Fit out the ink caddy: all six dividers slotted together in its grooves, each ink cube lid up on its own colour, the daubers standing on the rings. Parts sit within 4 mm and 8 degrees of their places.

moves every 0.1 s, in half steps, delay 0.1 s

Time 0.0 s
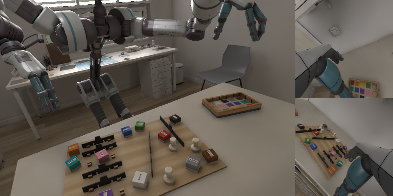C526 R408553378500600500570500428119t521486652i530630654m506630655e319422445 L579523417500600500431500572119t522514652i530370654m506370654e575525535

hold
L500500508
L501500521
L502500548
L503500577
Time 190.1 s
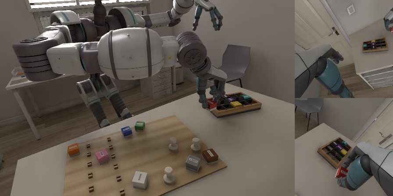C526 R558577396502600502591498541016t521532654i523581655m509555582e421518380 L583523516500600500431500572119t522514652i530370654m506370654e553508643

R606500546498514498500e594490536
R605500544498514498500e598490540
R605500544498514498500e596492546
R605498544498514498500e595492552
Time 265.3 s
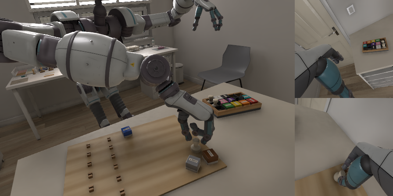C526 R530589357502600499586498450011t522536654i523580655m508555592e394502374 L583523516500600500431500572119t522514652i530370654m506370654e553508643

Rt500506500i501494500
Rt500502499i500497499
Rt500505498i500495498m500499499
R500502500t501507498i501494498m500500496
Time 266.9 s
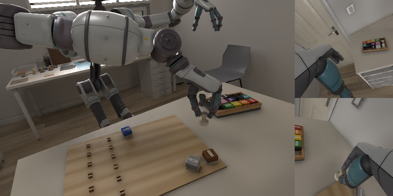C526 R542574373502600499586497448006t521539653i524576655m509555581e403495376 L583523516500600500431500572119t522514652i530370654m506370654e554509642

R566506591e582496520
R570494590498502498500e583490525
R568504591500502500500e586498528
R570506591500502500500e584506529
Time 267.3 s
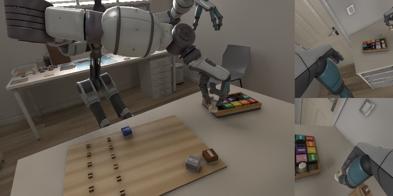C526 R556573391502600498584497447006t521539653i524576655m509555581e419493380 L582522516500600500431500572119t522514652i530370654m506370654e553507643

R566508582500502500500e581502533
R555520574498502500500 Le500498502
R538528552
R517538526
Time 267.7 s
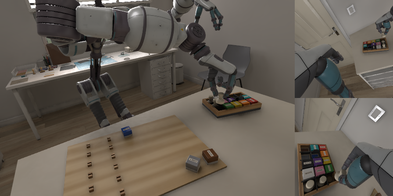C526 R568576407502600498584497445006t521539653i524576655m509555581e435493386 L583523516500600500431500572119t522514652i530370654m506370654e553507643

R505522503500500498500
R498512498
Rt502507499
hold
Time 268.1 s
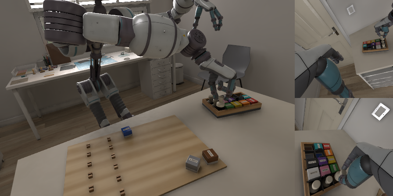C526 R569580409503600498583497445006t521539653i524576655m509555581e439497387 L583522516500600500431500572119t522514652i530370654m506370654e553508643

hold
hold
R500504498
R500508498502502502500
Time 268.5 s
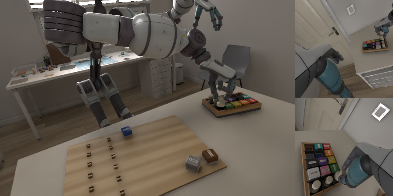C526 R569580409503600498584497445006t522539654i524576655m509555581e439497387 L583523516500600500431500572119t522514652i530370654m506370654e553508643

R500510500
R502512500
R500512500
R500512500e500502500
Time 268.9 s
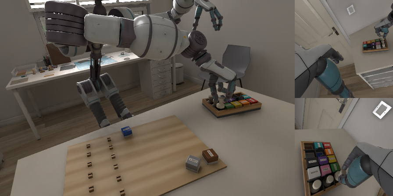C526 R570582409502600499583498444006t522539654i524576655m509555581e439498387 L583523516500600500431500572119t522514652i530370654m506370654e553508643

R500510500e500500500
R500510500e500504500
R500512500e500504500
R500510500
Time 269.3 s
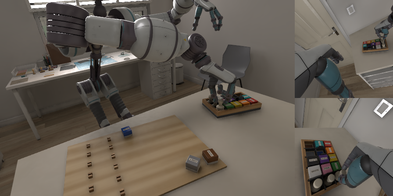C526 R569585409502600499583498444006t522539654i524576655m509555581e440499388 L583522516500600500431500572119t522514652i530370654m506370654e553509643

R500514500
R500510500
R500512500
R500510500
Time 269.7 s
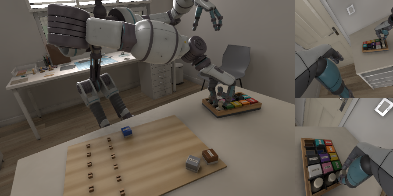C526 R569587409502600499583498444006t522539654i524576655m509555581e440501388 L583523516500600500431500572119t522514652i530370654m506370654e553508643

R500510500
R500510500
hold
hold
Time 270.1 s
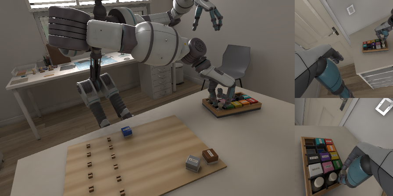C526 R570588409502600499583498444006t522539654i524576655m509555581e440501388 L583522516500600500431500572119t522514652i530370654m506370654e553508643

R500500500
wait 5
R500502500t500504499i500497499
Rt500499500i500499500
Ri500501500
Rt500499500
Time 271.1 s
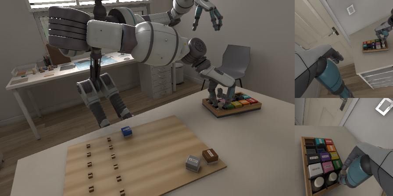C526 R570588409502600499583498444007t522538654i523577655m509555581e440502388 L583523516500600500431500572119t522514652i530370654m506370654e553508643

Rt500499500i500501500
Rt500499500i500501500
R500490500t500495500i499505500m500500501
R498474500t500494500i499507500m500501504
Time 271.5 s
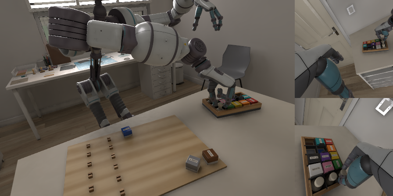C526 R570589409502600499583498444009t522537654i523578655m509555581e440502388 L583523516500600500431500572119t522514652i530370654m506370654e553508643

R495448493500502500500t500496500i499505500m500501505
R490434481500506500500t500501500i500499500m500500505e484460496
R476442452500516500500t500499500i500501500m500501504e470466489
R460468423500528500500t500496499i500504499m500500503e462476485
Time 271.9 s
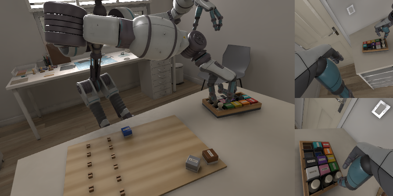C526 R569580407502600499582498443017t521532654i523584655m509556586e438497387 L583523516500600500431500572119t522514652i530370654m506370654e553508643

R447492406500534500500t500493499i499507499m500500503e453496479
R447498400500534500500i499505500e459494483
R444510401500534502500t500497500m500500502e461504483
R448504402500536502500m500500502e462502485
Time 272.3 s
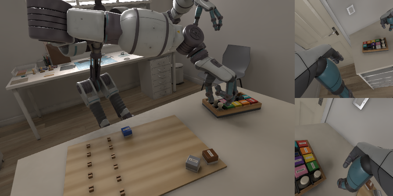C526 R558576388502600499566498425026t521526653i522590655m509555590e427494383 L582523516500600500431500572119t522514652i530370654m506370654e553508643

R448504404500536500500e464506486
R448504404498536500500m500499502e466502488
R446506404498534502500e472504490
R448506404498534502500e475502492 Le500500500
